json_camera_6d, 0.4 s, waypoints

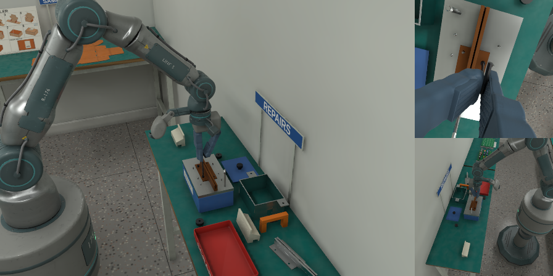R -17 58 1284, 2 85 53, -96 16 -21, 3. Base. Camera 898, -3 -85 -53
{"arm": {"position": [-0.017, 0.058, 1.284], "rotation": [0.264, 0.509, -0.819, -0.964, 0.160, -0.211], "gripper": 0.003}, "base": [0.000, 0.000, 0.000]}

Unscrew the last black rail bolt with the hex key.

{"arm": {"position": [-0.019, 0.058, 1.285], "rotation": [-0.631, 0.432, -0.644, -0.775, -0.319, 0.545], "gripper": 0.000}, "base": [0.000, 0.000, 0.000]}
